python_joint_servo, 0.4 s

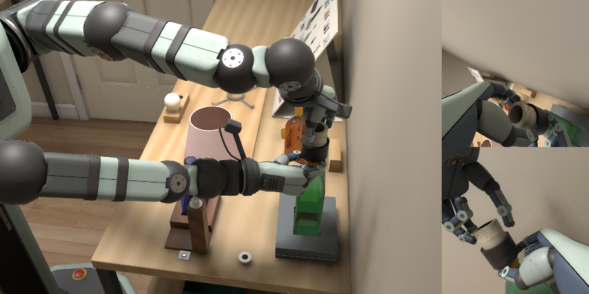R joints 90 -17 47 45 -7 23 30, 662 244 987, 25 95 -20, 97 -25 -1, 14, tips 14 21 104, 14 58 105, 5 38 53, -8 36 46. L joints 110 -17 -28 33 27 -78 65, 666 247 1051, 1 0 -100, -9 -100 0, 52, tips 13 -7 105, 20 -71 105, 5 -71 105, -8 -34 56. Torso joints 725. Base. Camera 829 -373 1545, -38 67 -64, 89 46 -5
right.servo_j([1.562, -0.301, 0.824, 0.783, -0.130, 0.409, 0.518])
right.gripper.move(0.014)
right.move_thumb(0.014, 0.021, 0.104)
right.move_index(0.014, 0.058, 0.105)
right.move_middle(0.005, 0.038, 0.053)
right.move_ring(-0.008, 0.036, 0.046)
left.servo_j([1.919, -0.293, -0.484, 0.568, 0.469, -1.363, 1.127])
left.gripper.move(0.052)
left.move_thumb(0.013, -0.007, 0.105)
left.move_index(0.020, -0.071, 0.105)
left.move_middle(0.005, -0.071, 0.105)
left.move_ring(-0.008, -0.034, 0.056)
torso.move(0.725)
base.move(0.000, 0.000, 0.000)

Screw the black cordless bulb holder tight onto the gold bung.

right.servo_j([1.557, -0.303, 0.821, 0.777, -0.130, 0.406, 0.518])
right.gripper.move(0.000)
right.move_thumb(0.018, 0.061, 0.083)
right.move_index(0.020, 0.019, 0.082)
left.servo_j([1.908, -0.291, -0.507, 0.556, 0.421, -1.389, 1.190])
left.move_thumb(0.013, -0.006, 0.105)
left.move_middle(0.005, -0.072, 0.105)
left.move_ring(-0.008, -0.034, 0.055)
base.move(0.000, 0.000, -0.001)
